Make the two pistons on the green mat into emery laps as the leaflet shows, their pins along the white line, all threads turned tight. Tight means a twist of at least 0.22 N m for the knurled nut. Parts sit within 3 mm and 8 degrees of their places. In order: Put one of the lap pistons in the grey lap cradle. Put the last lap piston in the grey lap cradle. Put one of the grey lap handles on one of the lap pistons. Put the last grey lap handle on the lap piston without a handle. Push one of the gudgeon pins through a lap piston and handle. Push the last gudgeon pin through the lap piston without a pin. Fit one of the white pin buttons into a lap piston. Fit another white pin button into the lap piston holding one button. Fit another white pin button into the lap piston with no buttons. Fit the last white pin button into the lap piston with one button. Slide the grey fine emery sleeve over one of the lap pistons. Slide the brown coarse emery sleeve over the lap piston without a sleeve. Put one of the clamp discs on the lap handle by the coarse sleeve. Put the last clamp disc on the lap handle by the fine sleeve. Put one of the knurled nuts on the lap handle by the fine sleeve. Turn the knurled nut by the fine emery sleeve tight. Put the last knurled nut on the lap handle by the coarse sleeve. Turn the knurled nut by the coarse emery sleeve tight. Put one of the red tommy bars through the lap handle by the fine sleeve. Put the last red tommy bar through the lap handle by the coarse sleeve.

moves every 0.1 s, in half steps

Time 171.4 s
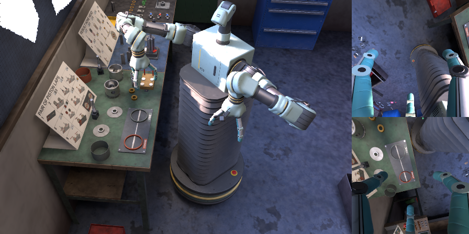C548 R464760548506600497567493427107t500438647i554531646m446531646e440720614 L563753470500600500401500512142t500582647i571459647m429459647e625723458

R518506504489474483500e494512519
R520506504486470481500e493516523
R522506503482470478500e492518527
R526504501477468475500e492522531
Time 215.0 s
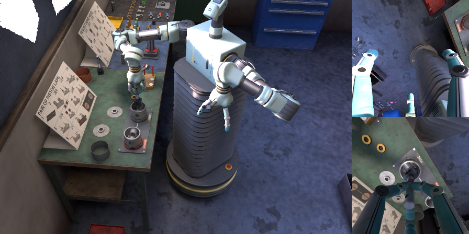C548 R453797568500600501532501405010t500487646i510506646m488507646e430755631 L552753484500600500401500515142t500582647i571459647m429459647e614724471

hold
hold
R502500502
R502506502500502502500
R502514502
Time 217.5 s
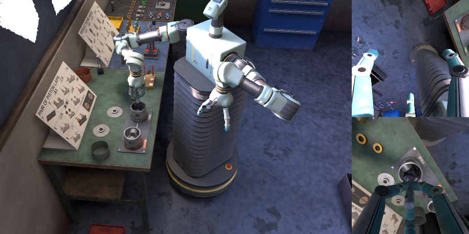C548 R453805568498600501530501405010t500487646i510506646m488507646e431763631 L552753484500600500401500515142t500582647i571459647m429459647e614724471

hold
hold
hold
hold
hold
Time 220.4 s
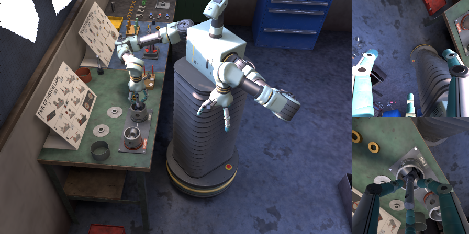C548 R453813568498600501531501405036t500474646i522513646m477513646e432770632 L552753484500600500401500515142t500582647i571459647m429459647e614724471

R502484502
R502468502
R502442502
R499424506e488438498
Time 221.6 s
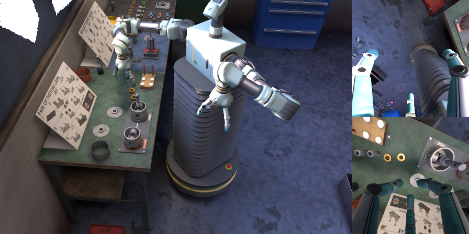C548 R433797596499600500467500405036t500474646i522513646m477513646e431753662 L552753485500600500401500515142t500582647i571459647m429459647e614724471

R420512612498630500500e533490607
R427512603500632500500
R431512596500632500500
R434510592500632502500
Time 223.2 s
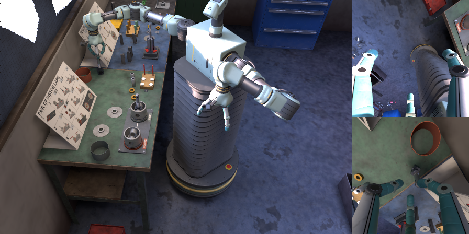C548 R382807664501600499477501597036t500474646i522513646m477513646e446749695 L551753485500600500401500515142t500582647i571459647m429459647e614724471

R477500534502512502500
R491498514
hold
hold
R502498500500500500500
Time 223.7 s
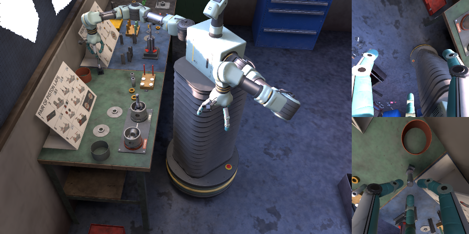C548 R379807667500600500481500598036t500474646i522513646m477513646e445749694 L551753485500600500401500515142t500582647i571459647m429459647e614724471

hold
hold
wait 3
R504494499
R505494497
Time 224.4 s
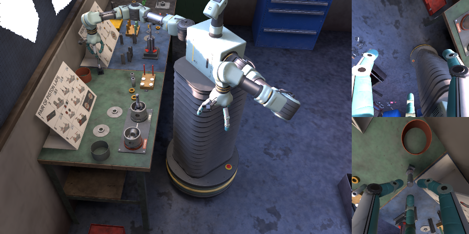C548 R379807667500600500481500598036t500474646i522513646m477513646e445749694 L551753485500600500401500515142t500582647i571459647m429459647e614724471

hold
hold
hold
R504510501
R506524501
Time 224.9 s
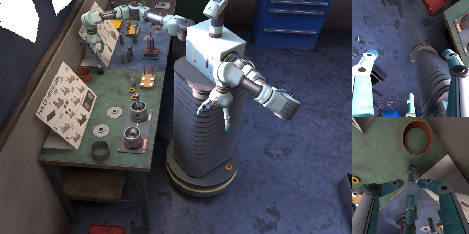C548 R379807667500600500481500598036t500474646i522513646m477513646e445749694 L551753485500600500401500515142t500582647i571459647m429459647e614724471

R505542503
R505556503
R504560503
R504556501
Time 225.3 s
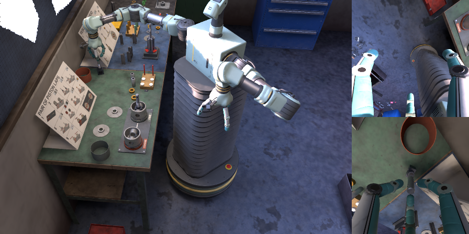C548 R380814667500600500481500598036t500474646i522513646m477513646e445752694 L552753485500600500401500515142t500582647i571459647m429459647e614724471

R504544501
R504530501
R502516500
hold
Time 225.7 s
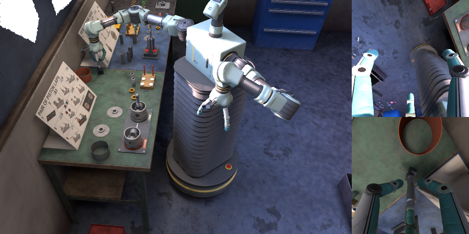C548 R380822667500600500481500598036t500474646i522513646m477513646e445754694 L551753485500600500401500515142t500582647i571459647m429459647e614724471

hold
hold
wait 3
Rt500504500i496498500m503498500
hold
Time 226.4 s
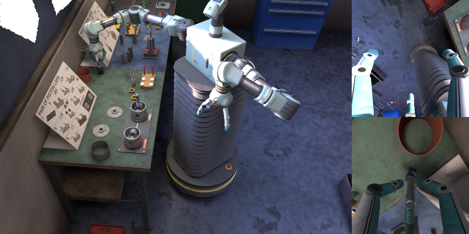C548 R380823667500600500481500598032t500476646i521512646m478513646e445754693 L551753485500600500401500515142t500582647i571459647m429459647e614724471

Rt500504500m503498500
Rt500504500i496498500m503498500
Rt500504500m503498500
Rt500504500i496498500m503498500
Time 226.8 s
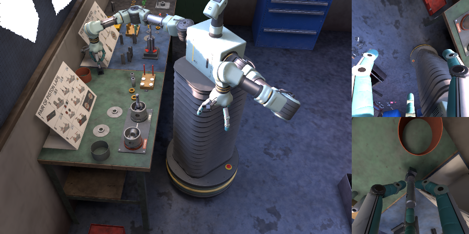C548 R380823667500600500481500598023t500481646i517510646m482510646e445754693 L551753485500600500401500515142t500582647i571459647m429459647e614724471

Rt500504500i496498500m504498500
Rt500504500i496498500
Rt500504500i496498500m504498500
Rt500504500i500500501m504498500
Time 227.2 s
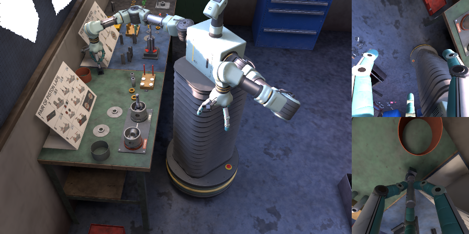C548 R380823667500600500481500598016t500485646i514508647m485508646e445754693 L551753485500600500401500515142t500582647i571459647m429459647e614724471

Rt500499500i501500500
Rt500501500i498498499m501499500
Rt500511495i485491492m512493493
Rt500519490i476486485m521488486
Rt500519489i476487484m522488485
hold
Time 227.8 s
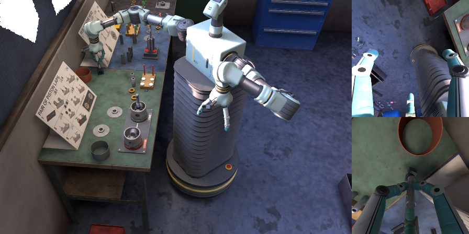C548 R380823667500600500481500598011t500487646i512507646m488507646e445754693 L551753485500600500401500515142t500582647i571459647m429459647e614724471

Rt500517490
Ri477486484m522488485
Rt500518489i476486483m522487484
hold
R504494499t500519489i475485482m523487483
R505480497i474485481m524486483
R509466488t500520488m525486482
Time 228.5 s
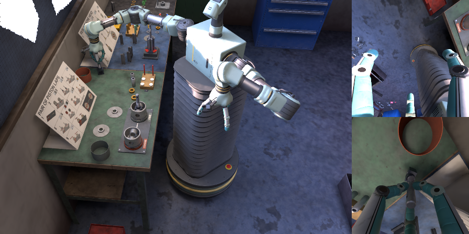C548 R380823667500600500481500598010t500488646i512507646m488507646e445754694 L551753485500600500401500515142t500582647i571459647m429459647e614724471

R523456456500492502500t500521487i472484479m526485481
R542454417500484502500t500523485i470482475m529484477
R557454381500474500500t500524485
R565458362500466500500
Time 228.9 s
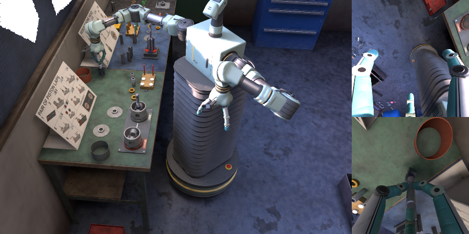C548 R385816656499600500474500597010t500488646i512507646m488507645e445752694 L551753485500600500401500515142t500582647i571459647m429459647e614724471

R569462355500456500500i469483475
R571466353500446500500
R573466354500434500500
R573466354500424500500
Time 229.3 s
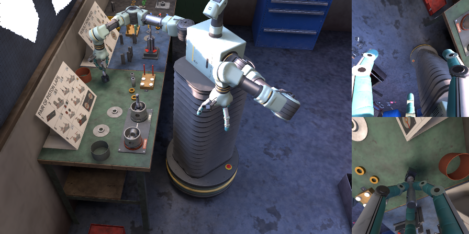C548 R396811632499600500448500585010t500488646i512507646m488507645e441752687 L551753485500600500401500515142t500582647i571459647m429459647e614724471

R571466355500412498500
R571466353500402498500
R571466353500392500500
R571468353500384500500
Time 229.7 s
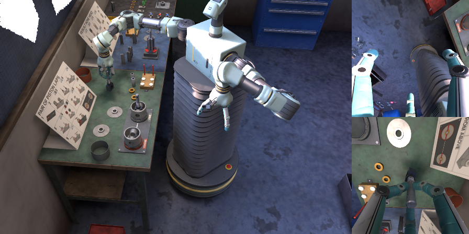C548 R407807608500600500411500546010t500488646i512507646m488507645e434751673 L551753485500600500401500515142t500582647i571459647m429459647e614724471

R571468355500378500500
R571466355500376500500
R571466353500376500500
R573468354500380500500
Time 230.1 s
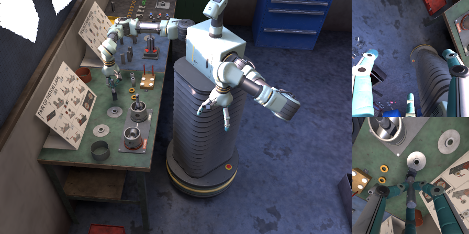C548 R419802584500600500402500478010t500488646i512507646m488507645e429751653 L551753485500600500401500515142t500582647i571459647m429459647e614724471

R571468353500386500500e497506346
R571468355500394500500e508508344
R571468355500404500500e519506340
R571466357500414500500e530502345
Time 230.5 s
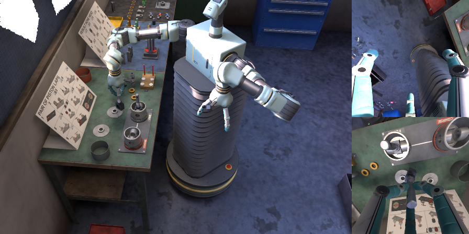C548 R430798559500600501434500425010t500488646i512507646m488507645e430752628 L552753484500600500401500515142t500582647i571459647m429459647e614724471

R571466357500428500500
R571468357500440500500
R570474361500450500500
R566480369498460500500e570498359
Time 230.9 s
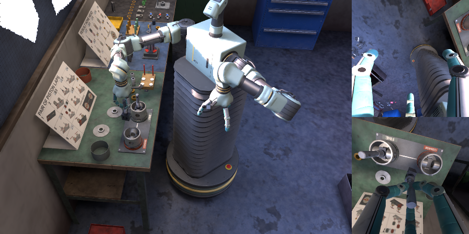C548 R441794535500600501467501406010t500488646i512507646m488507645e437750603 L552753484500600500401500515142t500582647i571459647m429459647e614723471

R555494391498470500500e570514382
R543510419498478500500e560526410
R526518454e540526443
R512520480498494502500e523524470
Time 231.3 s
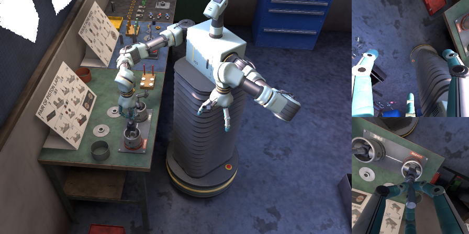C548 R449794519500600501481501402010t500488646i512507646m488507645e447753587 L552753484500600500401500515142t500582647i571459647m429459647e614724471

R505514497e511518486
Re506508493
R502498502
hold
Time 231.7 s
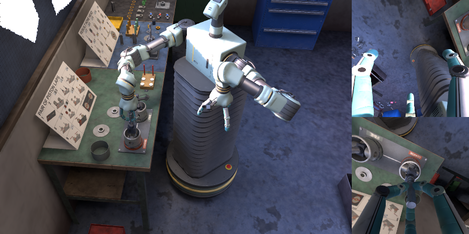C548 R450797518500600501482500402010t500488646i512507646m488507645e448755586 L552753484500600500401500515142t500582647i571459647m429459647e614723471

hold
hold
hold
hold
hold
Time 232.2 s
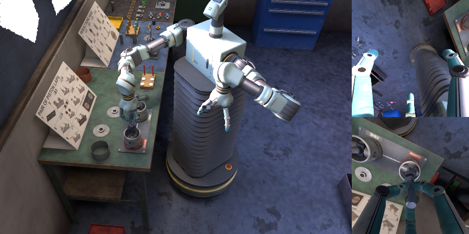C548 R450797518500600500482500402010t500488646i512507646m488507645e448755586 L552753484500600500401500515142t500582647i571459647m429459647e614723471

R501494506
R500494508
hold
hold
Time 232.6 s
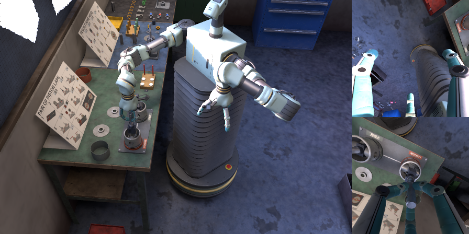C548 R450797518500600500482500402010t500488646i512507646m488507645e447755587 L552753484500600500401500515142t500582647i571459647m429459647e614723471

hold
R499500506
R499504506
R498512508500502498500
R499514506498502498500
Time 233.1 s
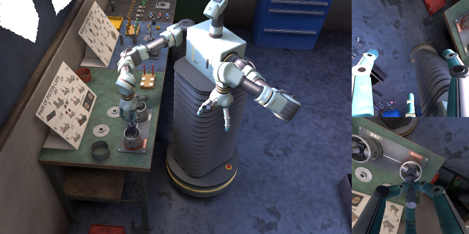C548 R449798519500600501482501402010t500488646i512507646m488507645e447756587 L552753484500600500401500515142t500582647i571459647m429459647e614723471

R497514505498502498500
R497508505
hold
R501498504
